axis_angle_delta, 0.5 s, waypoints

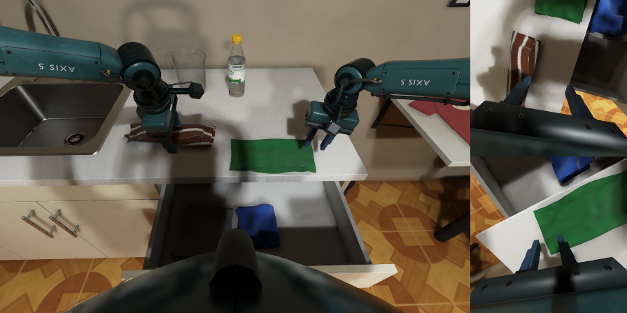R 548 -222 969, 8 10 -99, 17 98 11, 34. L 521 154 1022, 24 -5 -97, -97 1 -24, 70. Base. Head 0 48. Camera 108 0 1403, 67 0 -74, 0 -100 0

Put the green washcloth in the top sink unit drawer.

right position: 0.8 0.3 -0.9; rotation: -0.16 0.17 0.97 10.1
left position: 0.0 0.0 0.0
head: 0.0 -0.1
